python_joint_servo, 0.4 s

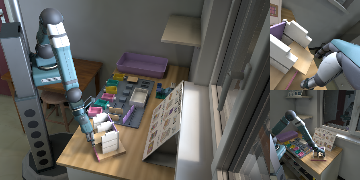R joints 79 38 118 -14 11, 181 -523 108, 11 1 -99, 4 -100 0, 51, tips 15 2 125, 15 92 125, 6 43 74. Torso joints 656. Base. Camera 49 -1319 948, 34 75 -56, 92 -38 5
arm.servo_j([1.383, 0.671, 2.054, -0.237, 0.189])
arm.gripper.move(0.051)
arm.move_thumb(0.015, 0.002, 0.125)
arm.move_index(0.015, 0.092, 0.125)
arm.move_middle(0.006, 0.043, 0.074)
torso.move(0.656)
base.move(0.000, 0.000, 0.000)

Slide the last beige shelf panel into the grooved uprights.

arm.servo_j([1.368, 0.621, 2.181, -0.314, 0.155])
arm.move_thumb(0.015, 0.002, 0.124)
